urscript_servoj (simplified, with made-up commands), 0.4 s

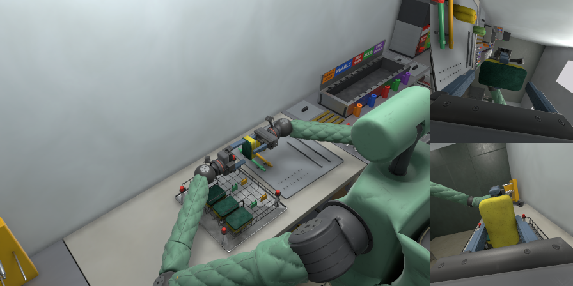R joints 36 46 -49 102 143 -49 -86, 728 -100 1035, 0 100 0, 100 0 0, 58. L joints 43 36 -59 102 136 -37 9, 727 -56 1036, 1 -100 0, 0 0 100, 110. Torso joints 786. Base. Camera -216 740 2171, 62 -43 -66, -61 -79 -6
right: servoj([0.6352, 0.8079, -0.8587, 1.7743, 2.4916, -0.8543, -1.4943])
right: rq_move(120)
left: servoj([0.7484, 0.6282, -1.0304, 1.7736, 2.3762, -0.6392, 0.1604])
left: rq_move(0)
set_torso([0.786])
set_base([0.000, 0.000, 0.0000])

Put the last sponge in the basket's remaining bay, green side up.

right: servoj([0.6352, 0.8080, -0.8591, 1.7752, 2.4910, -0.8533, -1.4937])
right: rq_move(121)
left: servoj([0.7624, 0.5810, -1.0532, 1.7621, 2.3405, -0.6036, 0.1852])
set_base([0.000, 0.000, 0.0006])
